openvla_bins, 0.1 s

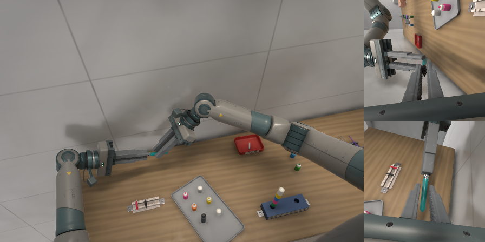R -91 117 967, -65 66 38, -34 -70 63, 20. L -142 127 950, 89 -3 46, -26 79 56, 11. Base. Camera 928, -4 -66 -75

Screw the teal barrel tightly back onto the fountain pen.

128 128 128 128 128 128 40 128 128 129 91 129 109 0 128 128 128
